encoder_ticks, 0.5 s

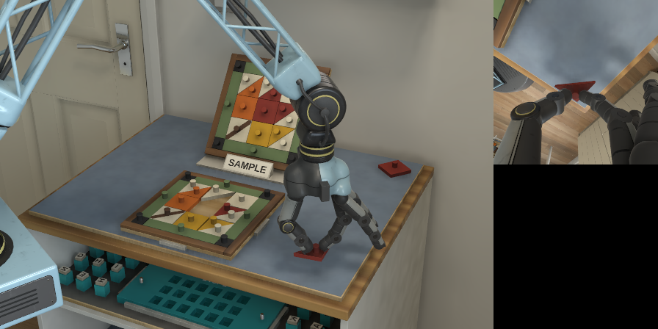R joints 12 29 -9 113 7 37 1, 628 -199 86, 1 -1 -100, 90 -44 2, 10, tips 0 -18 176, 30 114 166, 0 15 177, -30 109 169. Torso joints 482. Base. Camera -130 -1101 864, 49 73 -47, 82 -57 -2
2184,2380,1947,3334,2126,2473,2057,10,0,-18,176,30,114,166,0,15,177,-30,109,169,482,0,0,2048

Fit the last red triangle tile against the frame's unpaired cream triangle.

2046,2346,1952,3386,2120,2457,2203,0,0,-16,175,30,109,169,0,10,176,-30,109,169,482,0,0,2048
